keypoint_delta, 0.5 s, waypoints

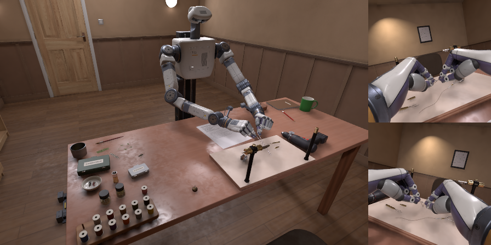R 367 564 912, 75 61 -27, 31 -68 -67, 0, tips 10 41 124, 18 45 124, 6 45 63, -10 43 55, -22 42 51. L 402 561 931, -29 59 -75, -31 68 66, 0, tips 10 -41 124, 18 -45 124, 6 -45 63, -10 -43 56, -22 -42 51. Base. Camera 660, 0 47 88, 100 -1 0

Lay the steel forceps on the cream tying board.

R496539506499503504502497498t506508498i500496498m500500501r500500501l501499501 L498540506499501500499502500t505492498i500504499m500501502r500501501l500500500 B500500500
